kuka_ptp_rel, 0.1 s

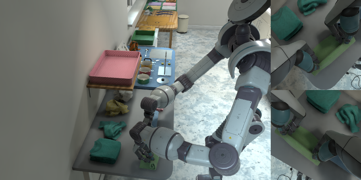R joints 50 4 -60 88 38 -97 62, 505 207 788, -62 8 -78, 78 7 -62, 0, tips 22 45 155, 30 65 156, 6 64 154. L joints 43 56 -47 97 65 -82 14, 523 366 786, -62 8 -78, -74 27 62, 0, tips 21 -44 154, 30 -64 155, 6 -63 154. Torso joints 535. Base. Camera 456 1285 1892, 13 -82 -56, -99 -15 -1

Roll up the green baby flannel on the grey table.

R: PTP_REL {A1 0.22, A2 -0.26, A3 0.42, A4 -1.13, A5 0.81, A6 -0.02, A7 -0.65}
R: GRIP(0.3)
L: PTP_REL {A1 0.67, A2 -0.76, A3 -0.28, A4 -1.18, A5 0.22, A6 -0.94, A7 -0.45}
